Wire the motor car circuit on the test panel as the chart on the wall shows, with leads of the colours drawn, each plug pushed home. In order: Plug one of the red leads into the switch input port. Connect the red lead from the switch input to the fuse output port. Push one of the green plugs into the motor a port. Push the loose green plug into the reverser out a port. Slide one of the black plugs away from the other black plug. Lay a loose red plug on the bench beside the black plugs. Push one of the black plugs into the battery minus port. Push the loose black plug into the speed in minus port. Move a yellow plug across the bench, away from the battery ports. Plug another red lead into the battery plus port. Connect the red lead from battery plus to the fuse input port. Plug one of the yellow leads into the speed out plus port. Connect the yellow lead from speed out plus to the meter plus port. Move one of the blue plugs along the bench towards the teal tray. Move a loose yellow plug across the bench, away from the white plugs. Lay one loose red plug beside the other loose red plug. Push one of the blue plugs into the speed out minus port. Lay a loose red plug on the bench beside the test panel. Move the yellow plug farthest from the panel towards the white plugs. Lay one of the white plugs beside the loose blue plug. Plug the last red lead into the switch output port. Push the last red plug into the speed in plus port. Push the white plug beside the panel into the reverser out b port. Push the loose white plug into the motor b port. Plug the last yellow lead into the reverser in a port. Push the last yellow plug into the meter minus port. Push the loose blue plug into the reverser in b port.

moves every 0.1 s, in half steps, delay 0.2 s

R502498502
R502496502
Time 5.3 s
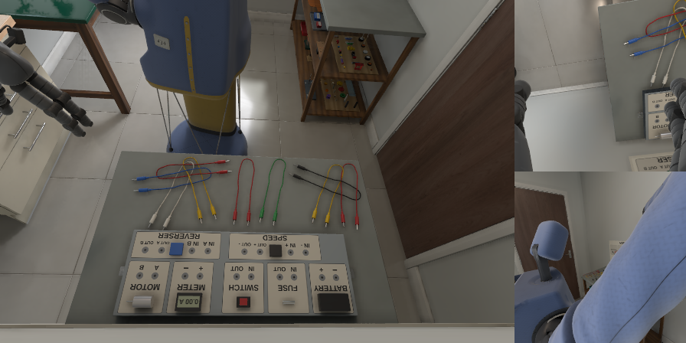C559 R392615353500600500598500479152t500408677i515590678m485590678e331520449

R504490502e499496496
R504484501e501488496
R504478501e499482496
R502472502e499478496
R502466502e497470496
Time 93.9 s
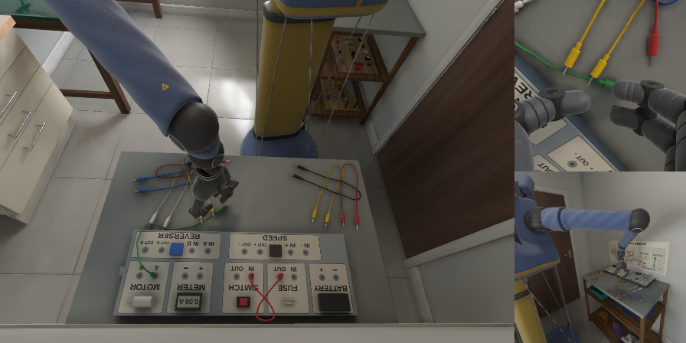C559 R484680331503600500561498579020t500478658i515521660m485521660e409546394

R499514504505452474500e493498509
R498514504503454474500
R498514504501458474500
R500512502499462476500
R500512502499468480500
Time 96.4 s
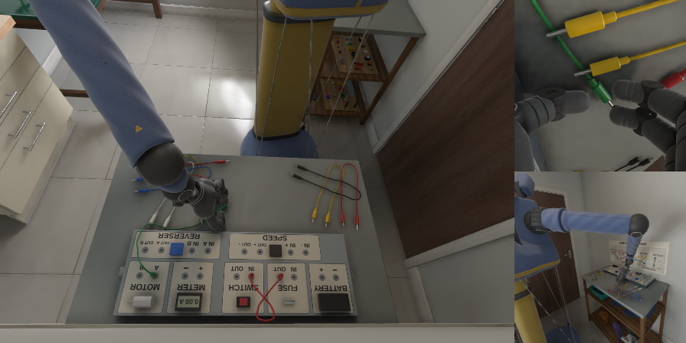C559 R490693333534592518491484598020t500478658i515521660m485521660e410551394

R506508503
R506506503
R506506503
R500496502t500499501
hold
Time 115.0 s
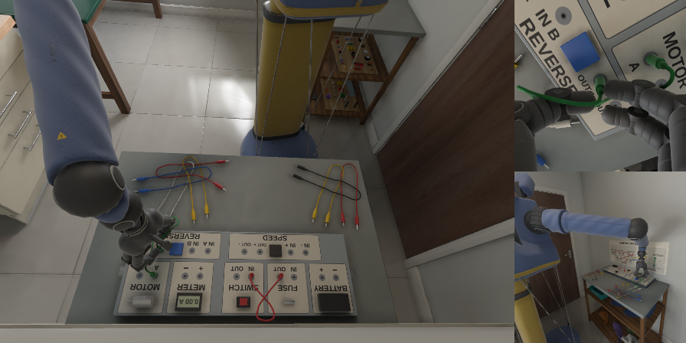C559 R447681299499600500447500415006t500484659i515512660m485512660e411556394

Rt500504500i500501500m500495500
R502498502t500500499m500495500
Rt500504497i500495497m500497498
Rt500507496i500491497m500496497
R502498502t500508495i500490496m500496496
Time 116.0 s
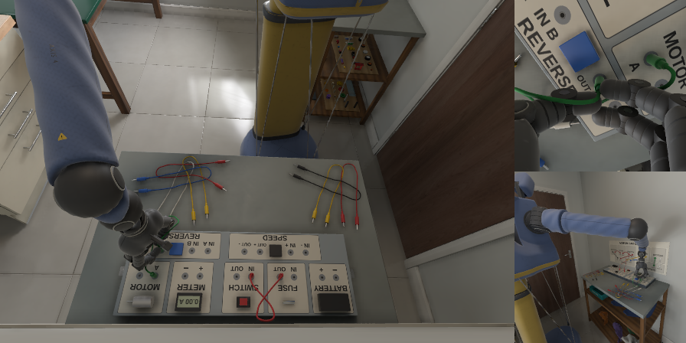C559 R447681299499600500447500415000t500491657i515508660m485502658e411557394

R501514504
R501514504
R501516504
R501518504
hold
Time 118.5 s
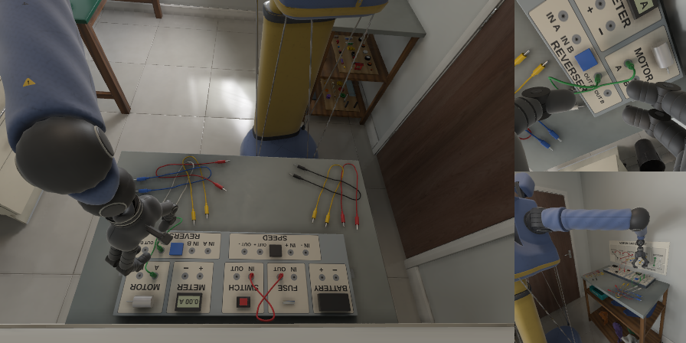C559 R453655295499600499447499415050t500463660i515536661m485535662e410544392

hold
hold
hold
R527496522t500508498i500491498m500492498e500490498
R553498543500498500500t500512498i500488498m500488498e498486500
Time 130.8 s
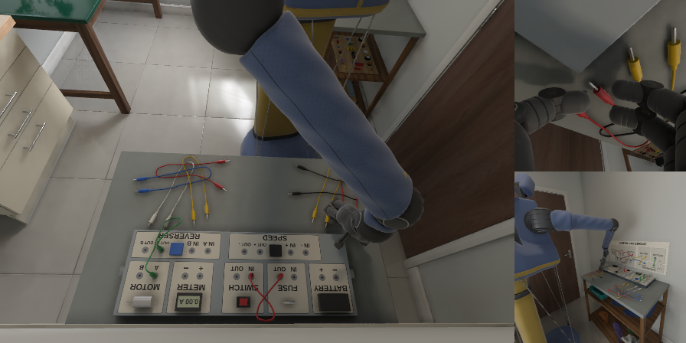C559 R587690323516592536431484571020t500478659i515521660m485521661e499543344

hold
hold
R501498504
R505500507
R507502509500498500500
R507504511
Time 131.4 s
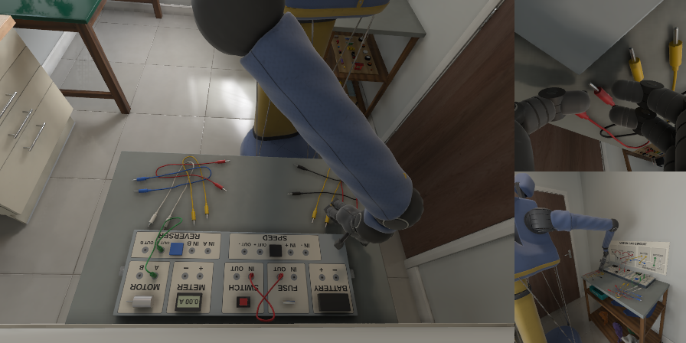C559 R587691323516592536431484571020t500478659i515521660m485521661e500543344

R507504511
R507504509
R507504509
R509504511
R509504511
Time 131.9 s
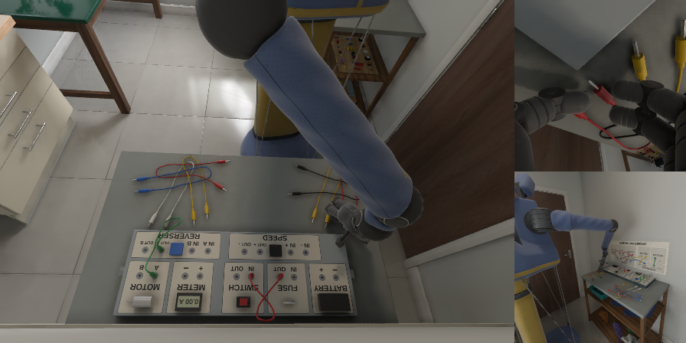C559 R588692324516592536431484570020t500478659i515521660m485521661e501544344

R507504509
R505504509
R505506509
R503508506
R503508504
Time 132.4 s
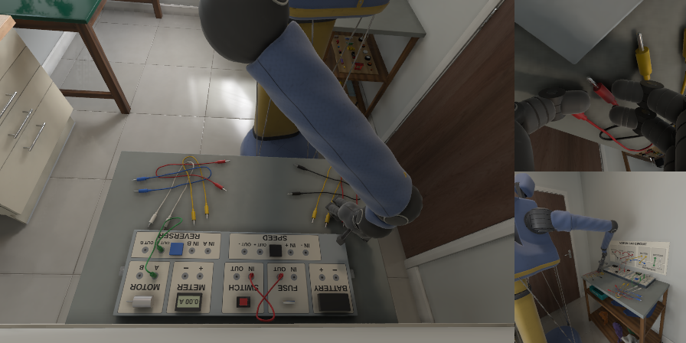C559 R590694327516592536431484570020t500478659i515521660m485521661e502546344

R503506504
R502496502
hold
Rt500499500
hold
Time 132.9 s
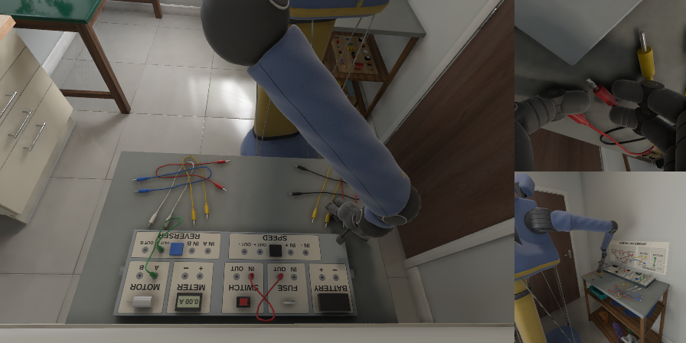C559 R590695327516592536431484570020t500478658i515521660m485521661e502547344

hold
hold
hold
hold
Rt500503500i500496499m500496499
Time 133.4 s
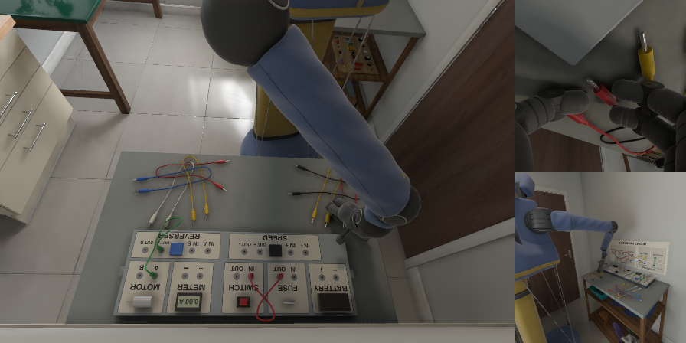C559 R590696327516592536431484570021t500478658i515521660m485521661e502547344

Rt500505500i500495499m500494499
R502500502i500495500
Rt500504500i500495500m500495500
Rt500503500i500496500m500496500
Rt500503500i500496500m500495500
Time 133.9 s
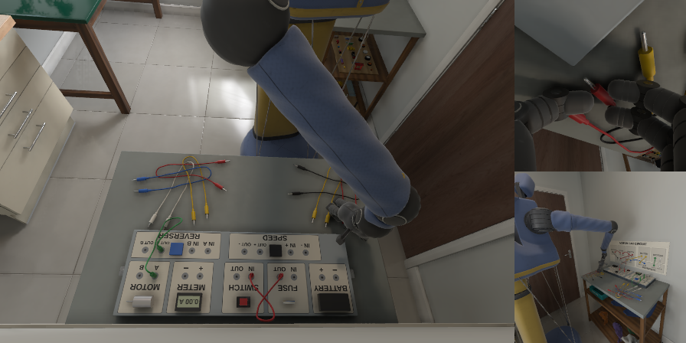C559 R590696327516592536431484570012t500482658i515517660m485516660e502547344

Rt500504500i500496501m500495500
Rt500504500i500496501m500495500
Rt500500499i500500501m500499500
Rt500502497i500497498m500499498
R502500502500498500500t500506495i500494496m500496497
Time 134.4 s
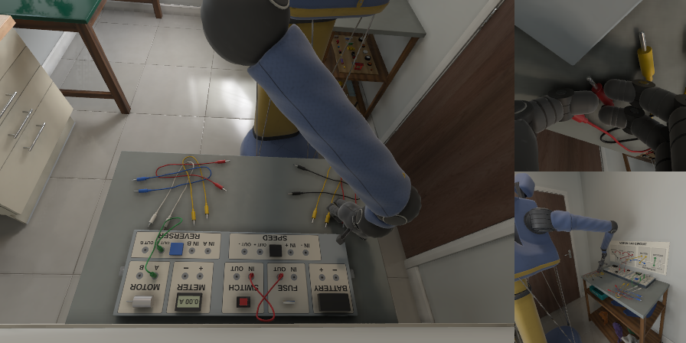C559 R590695327516592536431484571002t500487659i515513660m485509660e502547344

Rt500507496i500493496m500495497
hold
Rt500506497i500492496m500499500
Rt500507497i500491496m500498500
R499492504t500504498i500493497m500500501
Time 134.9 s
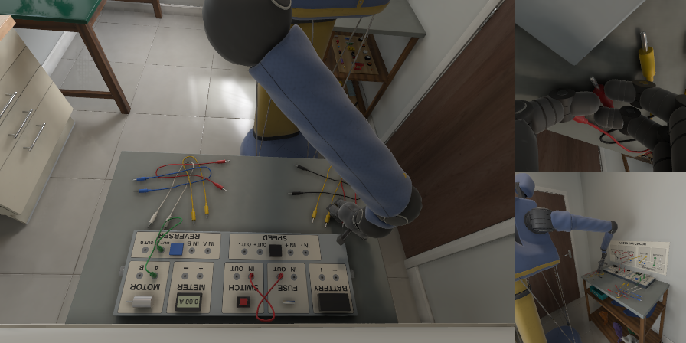C559 R590696327515592536430484570000t500488657i515513659m485504657e503547344

R501484504
R503474506t500501500i500495498m500502501
R503468508t500502500i500494498m500501501
R501460508t500503499i500493497
R501456508t500504498m500499500
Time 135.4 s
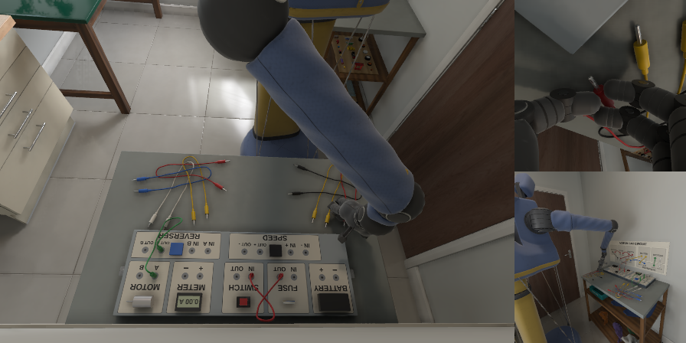C559 R590692328516592536430485570000t500489658i515512660m485504657e501545344

R501470504t500505497i500492496m500498499
hold
Rt500503499i500494497m500501501
R502498502
hold
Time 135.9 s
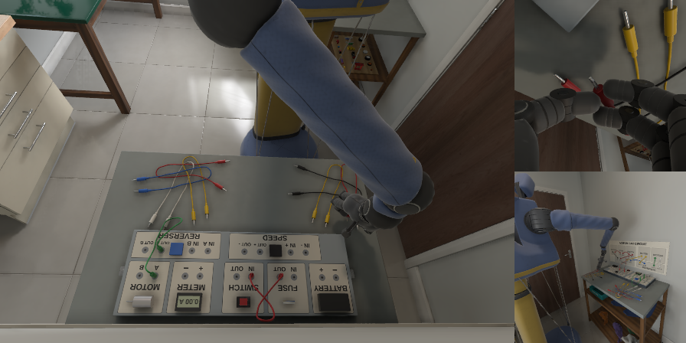C559 R590685329515592536430485570000t500489658i515512660m485503657e499540344

hold
R480494518500508500500t500504498i500492496m500499500
R458490531500516500500t500505497m500499499
R447490536498532500500i500491495m500498499
R447490539500550500500t500503498i500493496m500501500
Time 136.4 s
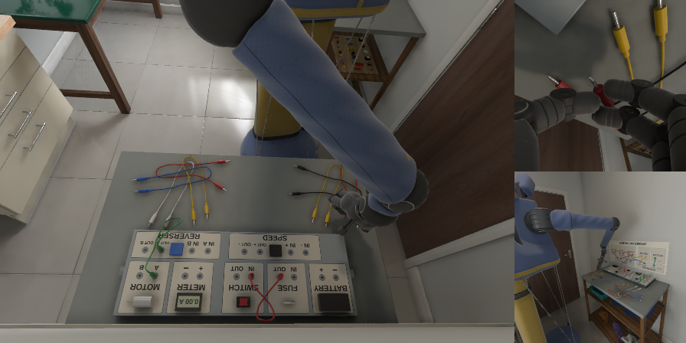C559 R589685330516592536432484572000t500489658i515512660m485504658e495540344

R448494540500560500500t500503499e372524542
R453494538500564498500
R458496541500566498500t500504498i500492495m500499500
R458500545500566500500t500505498i500491495
R462502545500564500500t500506497m500498499e404526556
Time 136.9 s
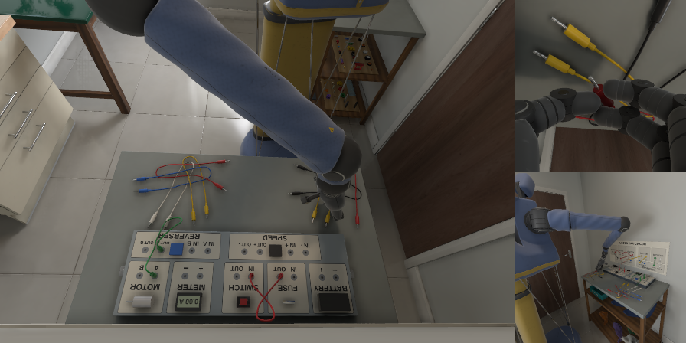C559 R573683340532592522478485596000t500489658i515512660m485504657e463545354

R462506547500564498500i500490494m500498499e412526557
R463508550500562498500t500507496i500489493m500497498
R463510552500560500500
R465516552500548500500t500508496i500488493m500497499
R470522549500534500500
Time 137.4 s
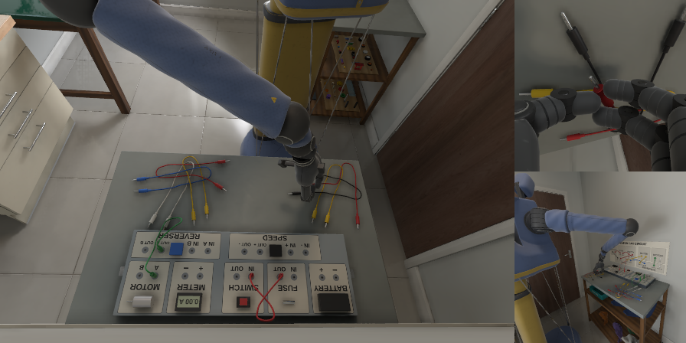C559 R563685352539592499538485591000t500489658i515512660m485503657e437553369

R480530534500518500500e477524525
R490536517t500506497i500489493m500499499e490520513
R497524508t500503499i500491495m500501501e497512506
R501506504498500500500t500502499i500492495m500502501e496502503
hold
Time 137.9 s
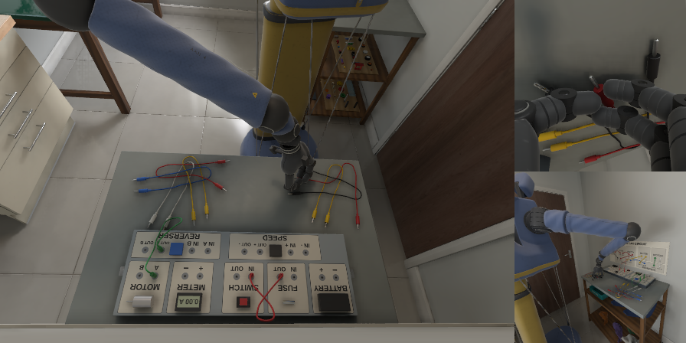C559 R556692360538592491557484581000t500489658i515512661m485502657e428560377

hold
Rt500503499i500491495
Rt500504498i500491494m500500499
R502500500t500505498i500490494m500499499
R502504502
R502506502t500502499i500492495m500501501
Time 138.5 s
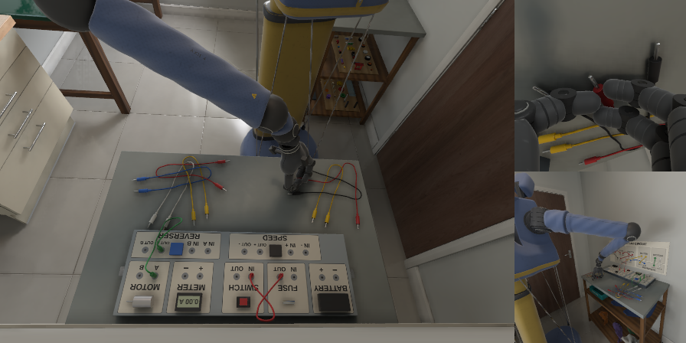C559 R556693361538592490557485581000t500489659i515512661m485503658e428560377

R500506502
R500506502
R502506502t500503499i500491494
R502496502t500504499m500499500
hold
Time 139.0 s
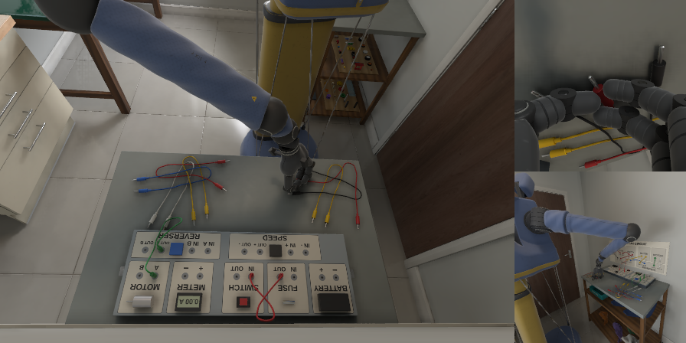C559 R556695360538592490557485581000t500489659i515512660m485503658e429561377

Rt500504498i500490494
hold
hold
hold
Rt500502499i500494497
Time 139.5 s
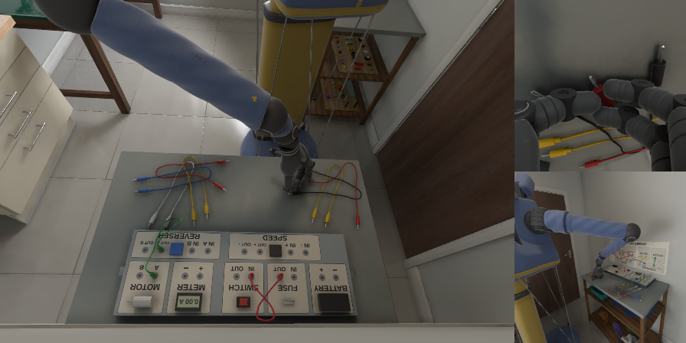C559 R556695360538592490557485581000t500489659i515512660m485503658e429561377

Rt500501500i500499500
Rt500499500i500501500m500501500
Rt500497500i500503500m500503500
Rt500496499i500504499m500505500
Rt500494500i500506500m500510501
Rt500491500i500508500m500515502
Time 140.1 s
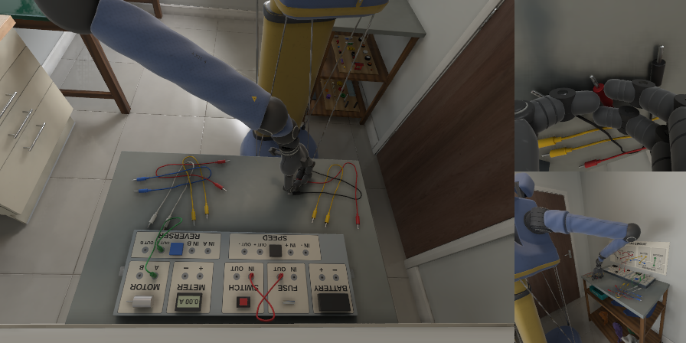C559 R556695361538592490557485581000t500487659i515513661m485504658e429561377

Ri500505500
Rm500508501
hold
hold
Rm500501500
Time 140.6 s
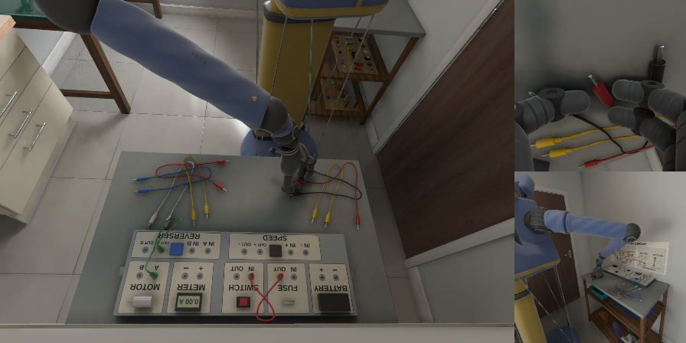C559 R556695361538592490557485581020t500478659i515521660m485520660e429561377

hold
R502496502
R502494502
R500490502
R500482502
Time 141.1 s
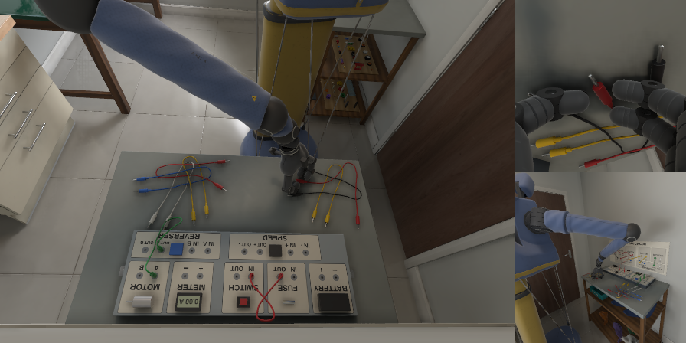C559 R556695361538592490557485581022t500477659i515521660m485521660e429561377

R502470502
R504456502
R504440502
R502430500e483460504
R502424500e483456504
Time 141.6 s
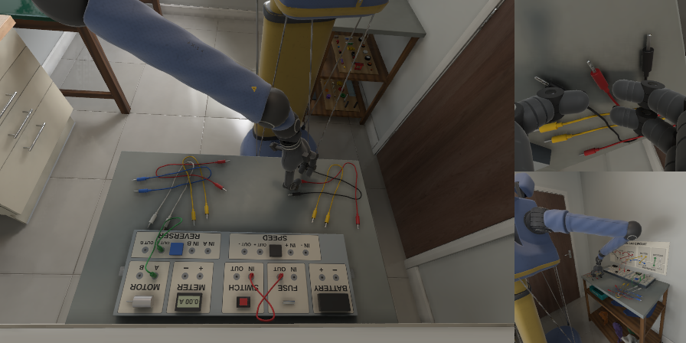C559 R556687361538592490557485581022t500477659i515521660m485521660e427558378

R502432502e487464504
R502464502e494478501
Re496494501
hold
R502498502
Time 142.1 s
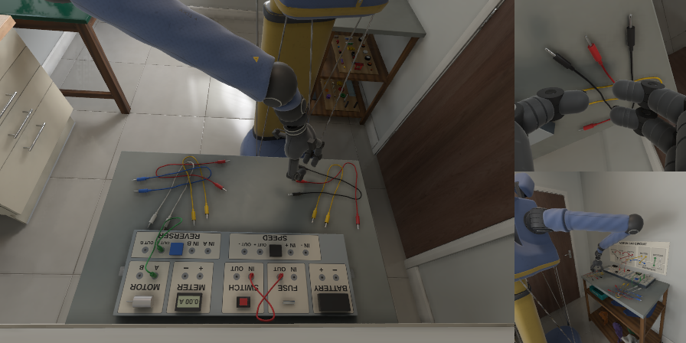C559 R556672361538592490557485581022t500477659i515521660m485521660e424549378

R502498500500496502500t500501500i500499500m500499500
R503504492495486505500
R504510488493474509500
R504508488490462513500
R503506490488454517500
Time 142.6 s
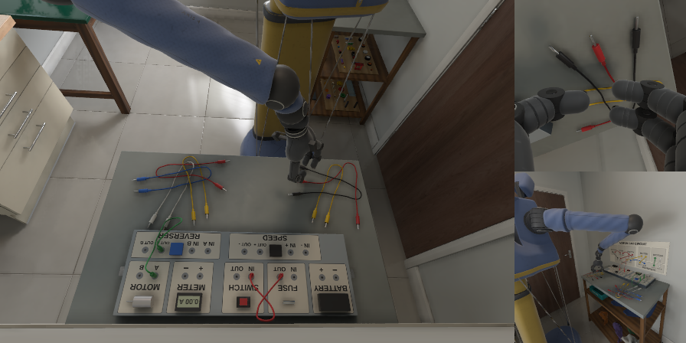C559 R556673359537592491553487584021t500478659i515521660m485521660e426549377

R505504493486448516500e543480465
R503504494488444519500
R503502494490444519500
R505502495490444517500
R503502492492444517500
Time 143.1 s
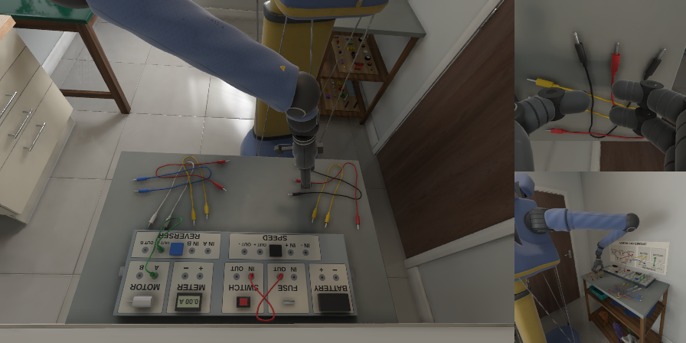C559 R556676356525597495506503600020t500478659i515520660m485521660e436545368

R503504494494444517500e555476465
R505504495496444516500
R505502495496444516500
R504502497498444516500
R502502496500442516500
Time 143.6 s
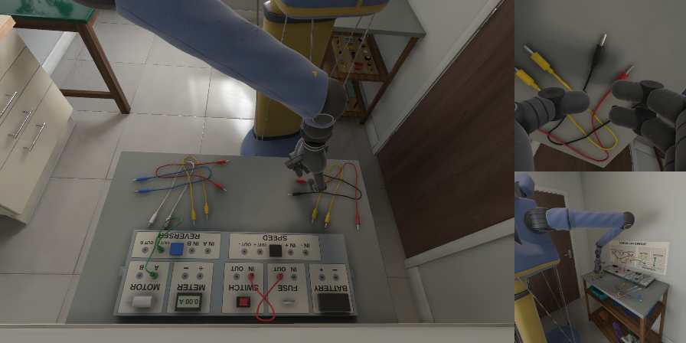C559 R557678354514599499457507590020t500478659i515520660m485521660e450539359

R503502494502444514500e558480473
R505502495502444512500
R503504494504442513500
R503502494506444513500
R504504497506442513500
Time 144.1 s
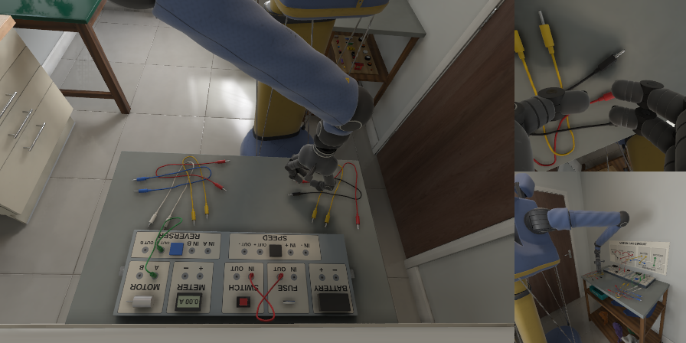C559 R557679352499600503413498549020t500478659i515520660m485521660e466534352

R505504495509442511500
R504504497511444511500
R503504494511444511500
R505504495513444510500
R503504494515444510500
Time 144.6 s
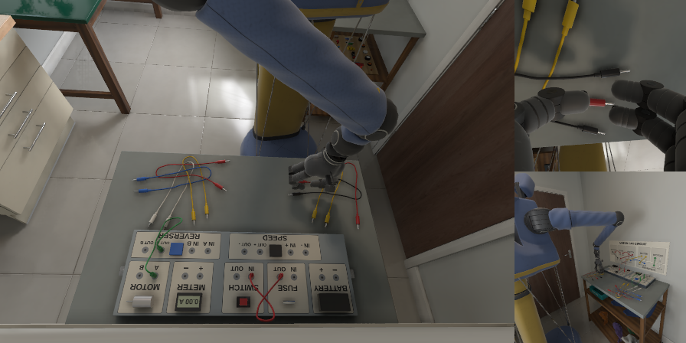C559 R557681351487599507401487501020t500478659i515520660m485521660e482531347

R502504496517444508500e541518491
R504504497517446508500
R502508496519446509500
R504508497521446509500
R504506497521446507500
